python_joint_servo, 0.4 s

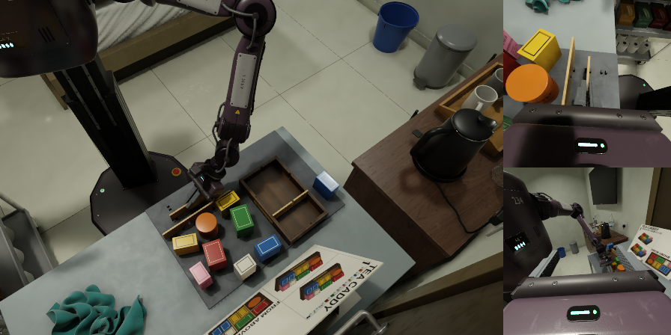R joints 37 97 -55 136 -3 52 -104, 319 -98 477, -8 99 -7, 99 8 -11, 110. L joints 63 66 -124 92 -1 20 -135, 397 236 54, 24 -67 -71, -94 -34 0, 4. Torso joints 897. Base. Camera 845 272 1015, -46 16 -87, 29 96 2
right.servo_j([0.651, 1.685, -0.967, 2.381, -0.045, 0.912, -1.818])
right.gripper.move(0.110)
left.servo_j([1.104, 1.147, -2.161, 1.611, -0.009, 0.356, -2.349])
left.gripper.move(0.004)
torso.move(0.897)
base.move(0.000, 0.000, 0.000)

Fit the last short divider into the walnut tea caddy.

right.servo_j([0.651, 1.687, -0.967, 2.382, -0.044, 0.912, -1.818])
left.servo_j([1.167, 1.219, -2.159, 1.685, -0.075, 0.354, -2.366])
left.gripper.move(0.000)
